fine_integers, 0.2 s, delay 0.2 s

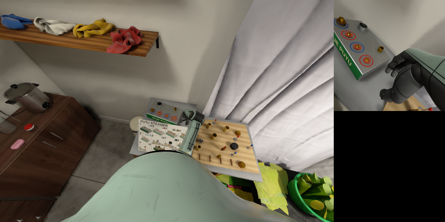R 609 -186 942, 1 0 -100, 100 -3 1, 48, tips 19 22 149, 31 89 150, 8 90 150, -13 48 80. Base. Camera 104 30 1767, 60 -6 -80, -7 -100 2
60897,-18579,94220,22563,21796,148,4803,1944,2228,14861,3121,8907,15013,788,8976,14969,-1336,4839,7995,0,0,0

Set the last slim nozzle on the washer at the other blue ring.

55707,-26124,91442,20328,23991,77,4817,1945,2187,14861,3120,8925,15016,790,8981,14965,-1336,4839,8006,1,2,-1
